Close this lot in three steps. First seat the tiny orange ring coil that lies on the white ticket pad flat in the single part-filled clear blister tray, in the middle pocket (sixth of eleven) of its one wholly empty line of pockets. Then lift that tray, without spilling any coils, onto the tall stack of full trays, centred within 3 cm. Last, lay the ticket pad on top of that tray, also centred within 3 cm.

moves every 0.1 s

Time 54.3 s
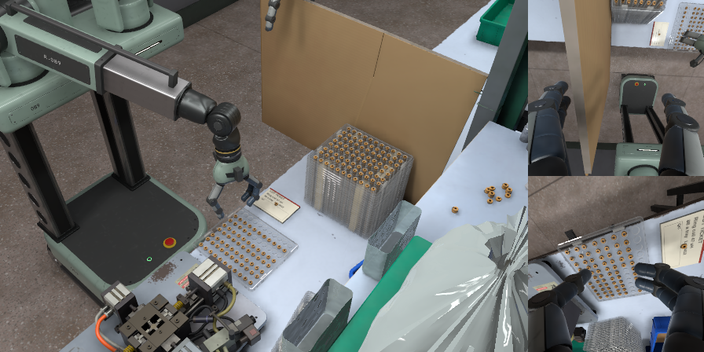C545 R485739467508598481583505556055t500458642i512530632m488531633e458674488 L517652548500600500435500424126t500575645i512426647m488426647e496602557

R518499510503491501500t500512487i500494499m500491497
R519500512503491500500t500509491i500494499m500494499
R520501513503491501500t500507496i500495500m500495500
R520501513503491501500t500505499m500495500
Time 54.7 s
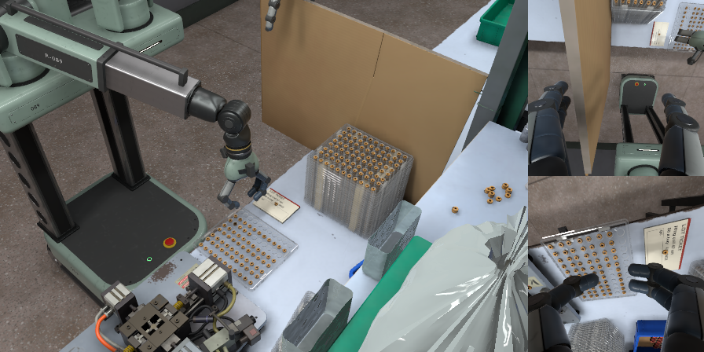C545 R491739471508598484577504564037t500470630i512523631m488524630e464674489 L517652548500600500435500424126t500575645i512426647m488426647e496602557

R520501512503490501500t500505500
R520501512503490500500t500506500
R520502513502490500500m500500499
R519502513502491500500t500504499i500499499m500500499
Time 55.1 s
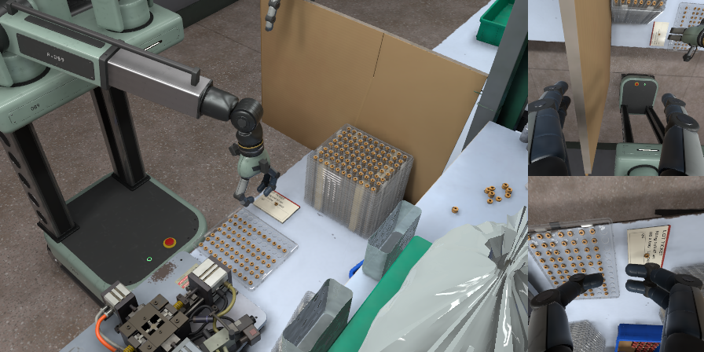C545 R499740476509599489568502573026t500476629i512519631m488520630e470674490 L517652548500600500435500424126t500575645i512426647m488426647e496602557

R518503511503491501500t500500499i500499500m500499500
R517504510503491501500t500501499i500498499m500497500
R517507510502493501500t500500501i500499500m500500501
R517510511501495500500t500503500i500498500m500499500
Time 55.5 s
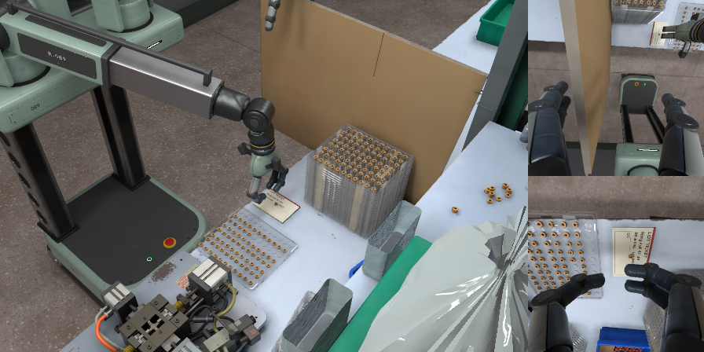C545 R505741480509599492560501580024t500478629i512518630m488518630e477676491 L517652548500600500435500424126t500575645i512426647m488426647e496602557

R516515511t500502501i500501501m500501501
R514519509
R510520506
R506519504i500501500
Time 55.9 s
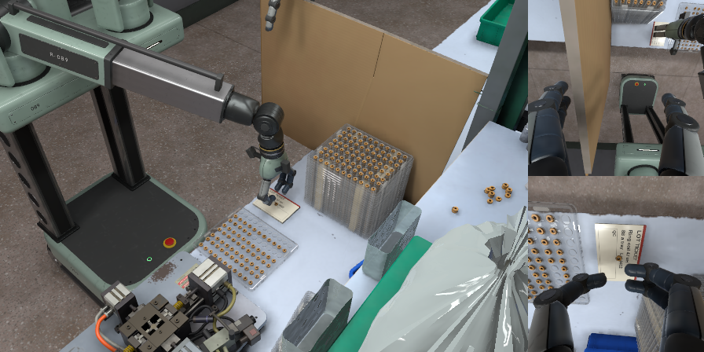C545 R511748483509599493558500582022t500480630i512519631m488519631e482681494 L517652548500600500435500424126t500575645i512426647m488426647e496602557

R503516502
R501512501
R500507500
hold
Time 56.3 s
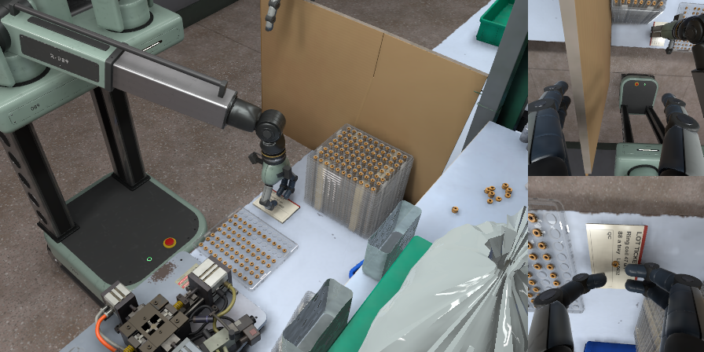C545 R512753484509599493558500582022t500480630i512519631m488519631e483686494 L517652548500600500435500424126t500575645i512426647m488426647e496602557

hold
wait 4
R500503500501500501500
R500506501
R500508501
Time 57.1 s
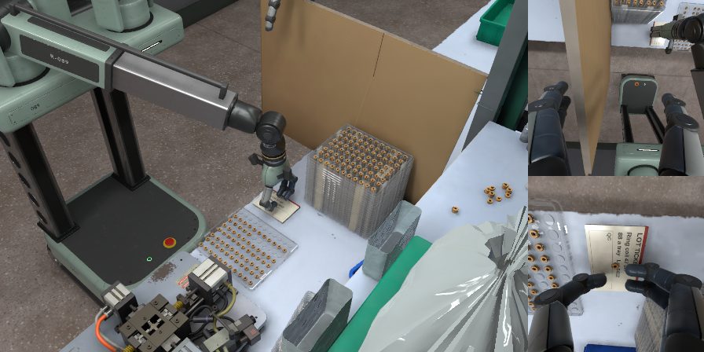C545 R512754484509599494558500582022t500480630i512519631m488519631e483687494 L517652549500600500435500424126t500575645i512426647m488426647e496602557

R499508501
R499507500
R500506500
hold
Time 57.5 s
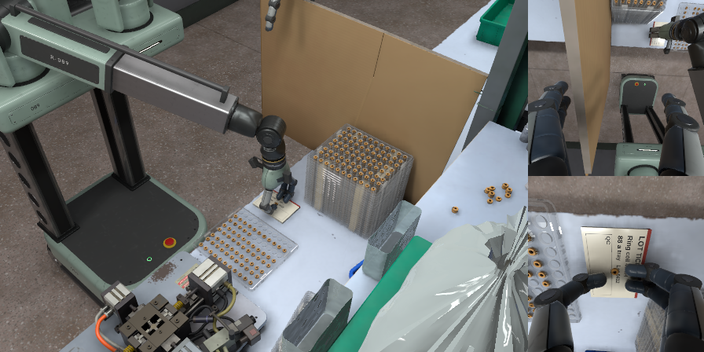C545 R512757484508599494558500582022t500480630i512519630m488519631e483689494 L517652548500600500435500424126t500575645i512426647m488426647e496602557

hold
Rt500505500i500496501m500495500
hold
Rt500505500i500496501m500495500
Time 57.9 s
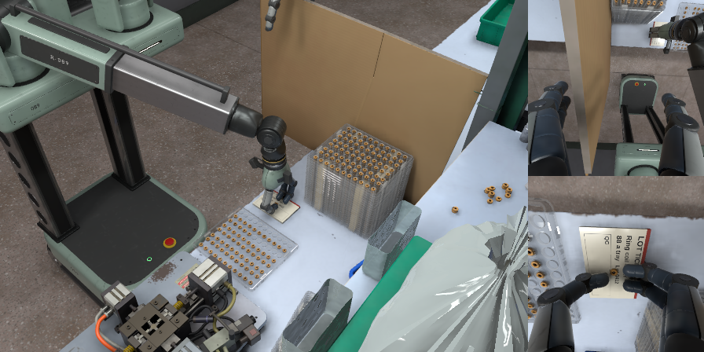C545 R512757485508599494558500582015t500483630i512516630m488515631e483689494 L517652549500600500435500424126t500575645i512426647m488426647e496602557

R499501499t500504500i500496501m500495500
Ri500496501m500495500
Rt500503500i500496501m500495500
Rt500503500i500496501m500494500
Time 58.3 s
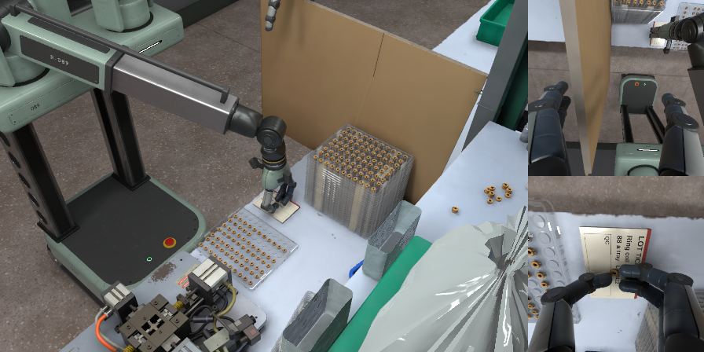C545 R512757484508599494558500582008t500487630i512512630m488511631e483689494 L517652549500600500435500424126t500575645i512426647m488426647e496602557

Rt500504500i500496501m500495500
Rt500504500i500496501m500495500
Rt500502500i500498501
Rt500501498i500499499m500499498
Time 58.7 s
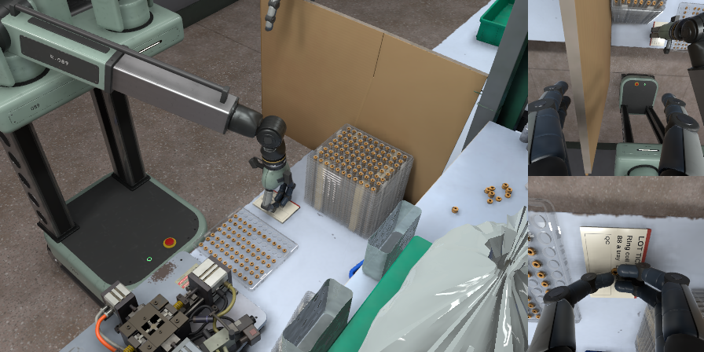C545 R512757484508599494558500582001t500489630i512510631m488505631e483689494 L517652549500600500435500424126t500575645i512426647m488426647e496602557

Rt500502497i500498498m500499498
hold
R499498500t500504498i500497499m500498499
R499495500
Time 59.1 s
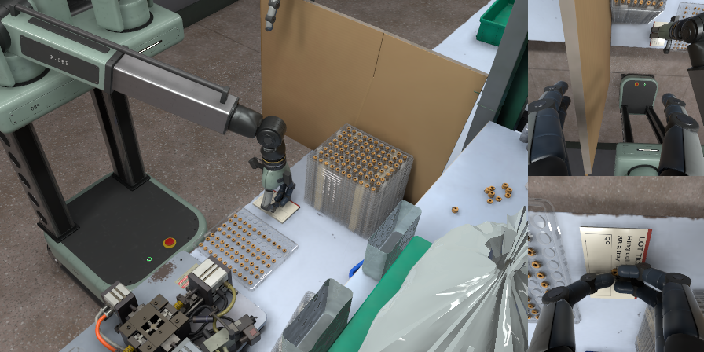C545 R512757484508599494558500582001t500489629i512510630m488504629e483689494 L517652549500600500435500424126t500575645i512426647m488426647e496602557

Rt500503499i500496500
Rm500499500
hold
hold
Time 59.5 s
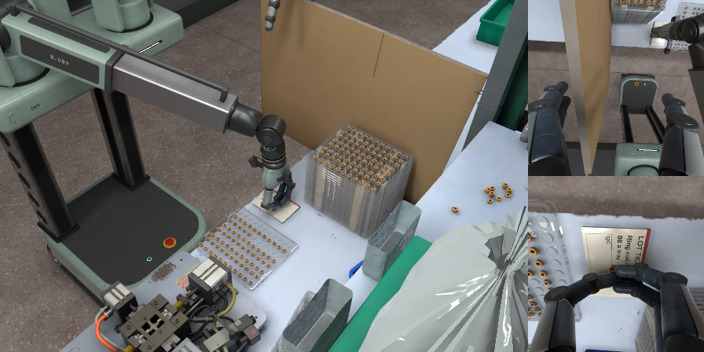C545 R511756484508599494558500582000t500491628i512507630m488503629e483689494 L517652548500600500435500424126t500575645i512426647m488426647e496602557

Rt500502499i500498499
Rm500499500
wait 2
R500501500t500501500i500499500m500499500
hold
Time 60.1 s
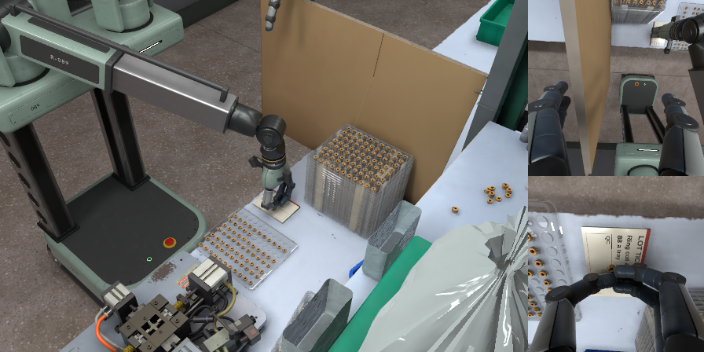C545 R511756484508599494558500582000t500492628i512506629m488503629e483689494 L517652548500600500435500424126t500575645i512426647m488426647e496602557

hold
Rt500502499
hold
R497498500501500501500t500499500i500503500m500503500
R495497499t500492501i500509501m500510501
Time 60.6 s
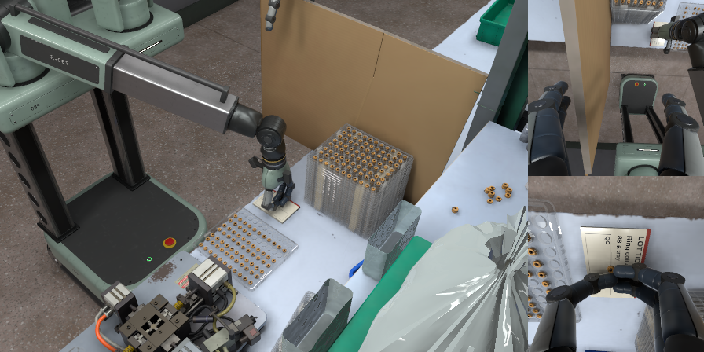C545 R511757485508600494558500582000t500493628i512505629m488503629e483689494 L517652548500600500435500424126t500575645i512426647m488426647e496602557

R495500499501500501500t500487501i500513501m500514501
R497504500t500488501i500512501m500514501
R499505500
hold
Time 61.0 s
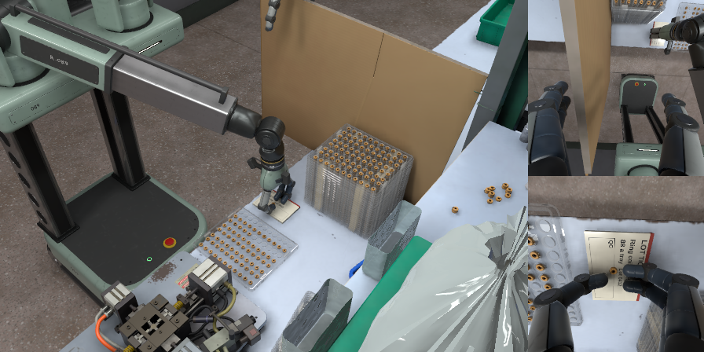C545 R510757484507600495558500582019t500481629i512517629m488517630e483689494 L517652548500600500435500424126t500575645i512426647m488426647e496602557

Rt500508500i500497501m500495500
Rt500507501m500495500
hold
Rt500503500i500496501m500495500
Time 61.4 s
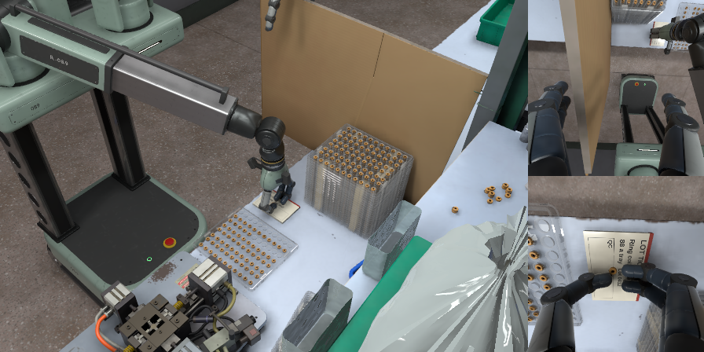C545 R510757484507600495558500582011t500486629i512515629m488514631e483689494 L517652549500600500435500424126t500575645i512426647m488426647e496602557

Rt500502500i500496501m500495500
Rt500502500i500496501m500495500
Rt500503500i500496501m500495500
Rt500503500i500496501m500495500
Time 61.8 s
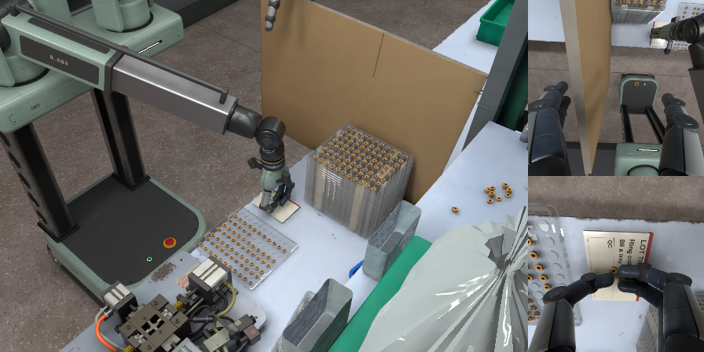C545 R510757484507600495558500582004t500489629i512511630m488509631e483689494 L517652549500600500435500424126t500575645i512426647m488426647e496602557

Rt500504500i500496501m500495500
Rt500504500i500496501
Ri500496501
Rt500500499i500499500m500498499
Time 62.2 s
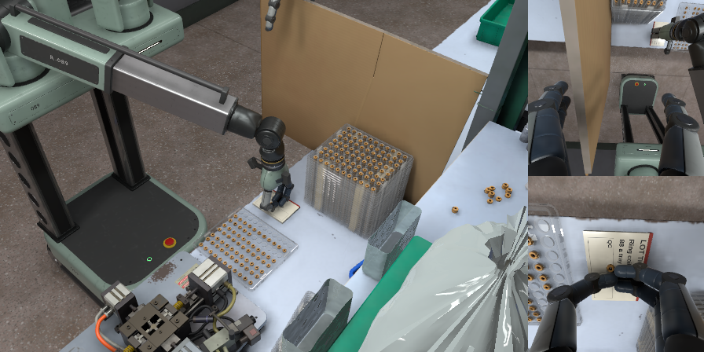C545 R510757485507600495558500582000t500493629i512506630m488505631e483689494 L517652549500600500435500424126t500575645i512426647m488426647e496602557

Rt500502498i500499499m500497498
R499499499
R499496500i500499500
R499495500
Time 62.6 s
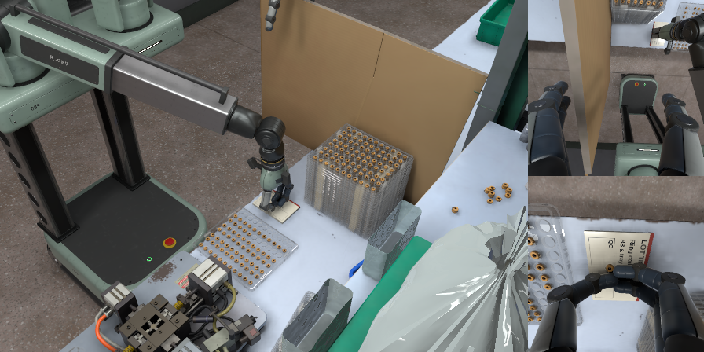C545 R510757484507600495558500582000t500494628i512505629m488503630e483689493 L517652548500600500435500424126t500575645i512426647m488426647e496602557

hold
hold
hold
R500501500
R500502500t500501500i500500501m500499500
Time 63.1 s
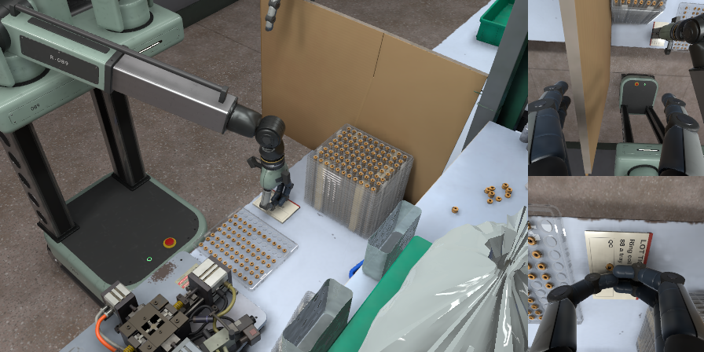C545 R510757484507600495558500582000t500494628i512505629m488503630e483689494 L517652548500600500435500424126t500575645i512426647m488426647e496602557

R500502500
Rt500500501i500501500
Rt500497500i500504500m500503500
Rt500490502i500510501m500510501
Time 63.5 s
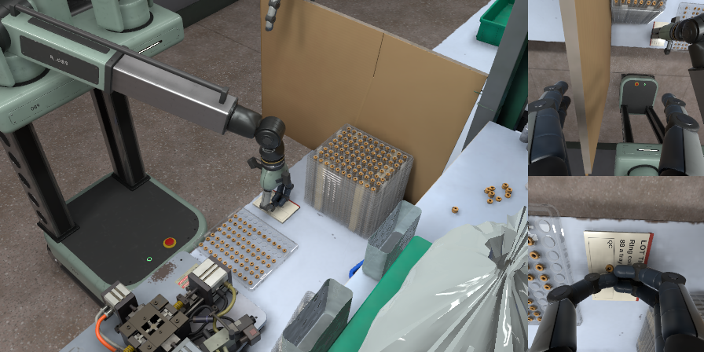C545 R510757485507600495558500582000t500493629i512507630m488504630e483689494 L517652548500600500435500424126t500575645i512426647m488426647e496602557

Rt500487501i500513501m500514500
Rt500489501i500512501m500513500
Rt500491501i500510501
Rt500493501i500507501
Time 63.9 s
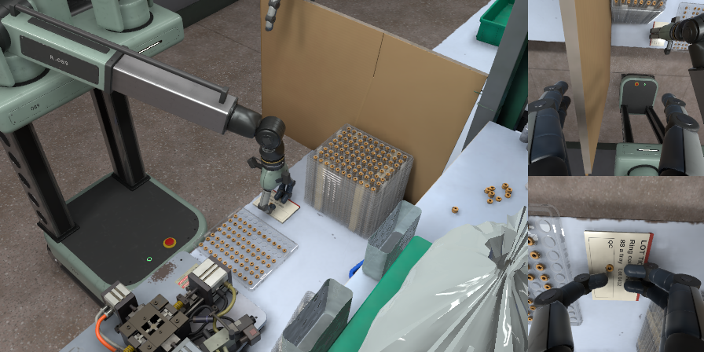C545 R510757485507600495558500582021t500480630i512519630m488518630e483689494 L517652549500600500435500424126t500575645i512426647m488426647e496602557

Ri500506500
Rt500497500i500504501
hold
Ri500501501
R500497499t500502500i500502501
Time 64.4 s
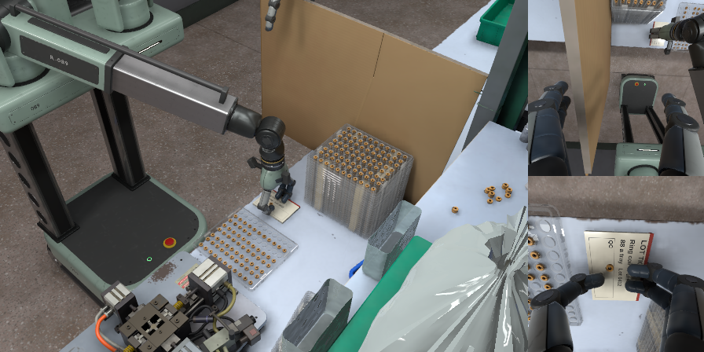C545 R510757485507600495558500582027t500477630i512522630m488519630e483689494 L517652549500600500435500424126t500575645i512426647m488426647e496602557

R500494499t500505499i500499500m500498500
R500491500t500506498i500498499m500498499
R499489500i500497499
Rt500499500i500497500m500501500
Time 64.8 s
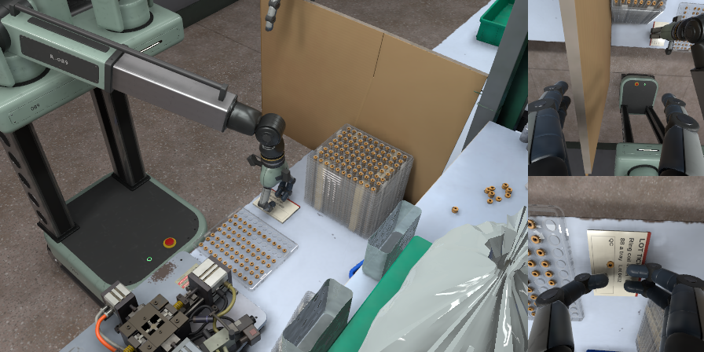C545 R510754484507600495558500582019t500482628i512521630m488517630e483687494 L517652548500600500435500424126t500575645i512426647m488426647e496602557

R500495500m500502501
Ri500499501
Rt500499501
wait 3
R498499499500501501500
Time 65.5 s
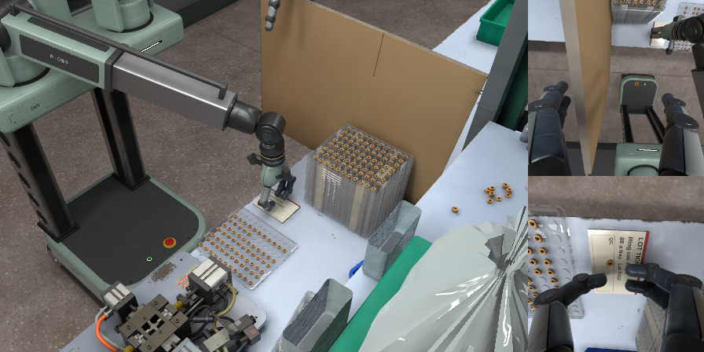C545 R510754485507600495558500582022t500480629i512519631m488519631e483686494 L517652548500600500435500424126t500575645i512426647m488426647e496602557

R497499499500503501500
R496499499501505501500
R495499499501506502500
R495500499501506502500
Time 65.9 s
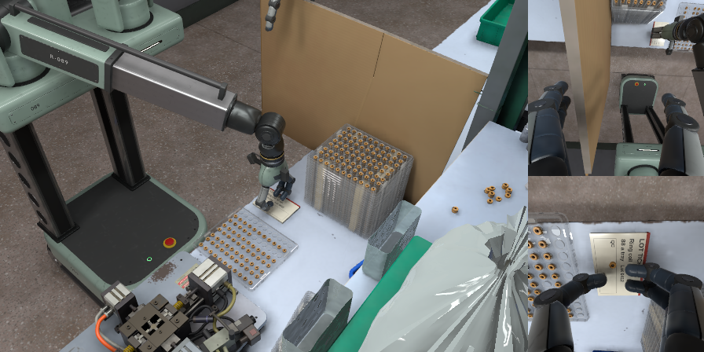C545 R509754484505600495562500579022t500480629i512519631m488519631e482686493 L517652548500600500435500424126t500575645i512426647m488426647e496602557

R496502500501504501500
R498505500
R499507500501501500500
R499507499
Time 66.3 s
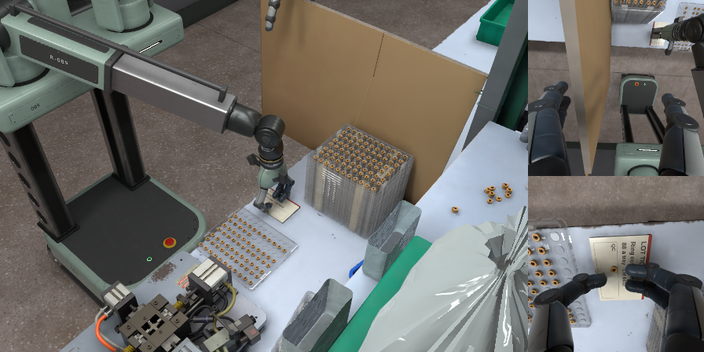C545 R508756484504600496565500576022t500480629i512519631m488519631e482688493 L517652548500600500435500424126t500575645i512426647m488426647e496602557

R499506499
R499504500
R500502500
hold
Rt500505500i500495500m500495500
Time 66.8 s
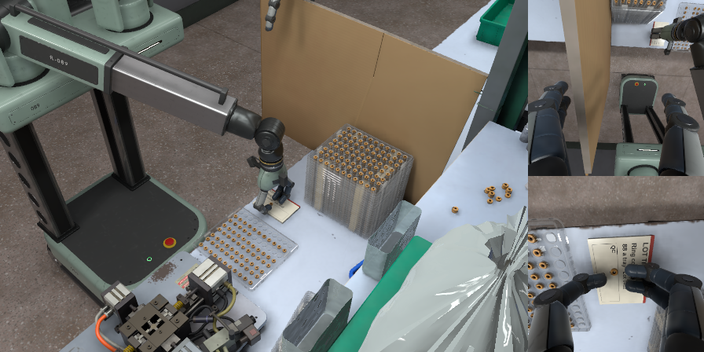C545 R508757484504600497565500576022t500480629i512519630m488519631e482689493 L517652549500600500435500424126t500575645i512426647m488426647e496602557

hold
Rt500505500m500495500
Rt500503500i500496501m500495500
Rt500503500i500496501m500495500
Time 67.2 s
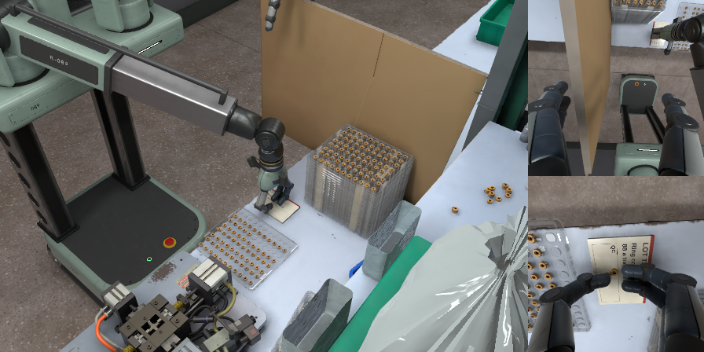C545 R508757484504600497565500576012t500485629i512514630m488514631e482689493 L517652549500600500435500424126t500575645i512426647m488426647e496602557

Ri500496501m500495500
Rt500503500i500495500m500495500
Rt500504500i500495500m500495500
Rt500504500i500495500m500495500
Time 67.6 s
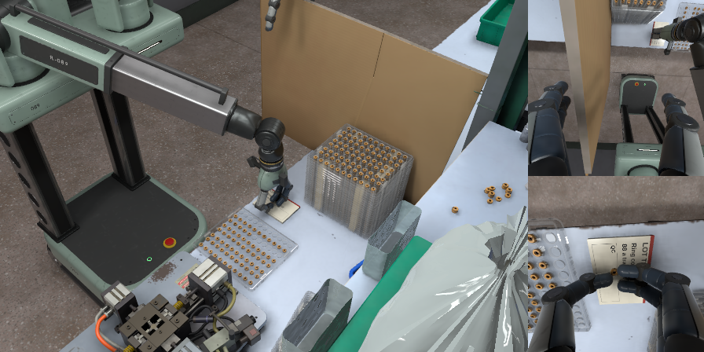C545 R508757484504600497565500576004t500488630i512509630m488508631e482689493 L517652549500600500435500424126t500575645i512426647m488426647e496602557

Rt500499500i500500501m500499500
Rt500501498i500498499m500500499
Rt500502497i500498498m500500498
R499499500
